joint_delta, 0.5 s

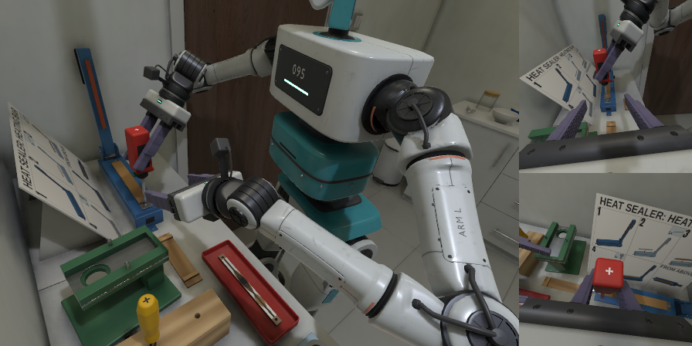R joints 54 43 -55 130 44 -88 50, 485 -119 212, 58 21 -78, 35 -94 0, 42. L joints 39 55 -55 126 -103 36 -16, 422 16 215, 31 -84 -44, -94 -34 0, 90. Torso joints 374. Base. Camera 499 519 599, -41 -73 -55, -90 42 12

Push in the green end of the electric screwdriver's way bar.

R491500494494490509500490 L398755604528883474166500 B500500500
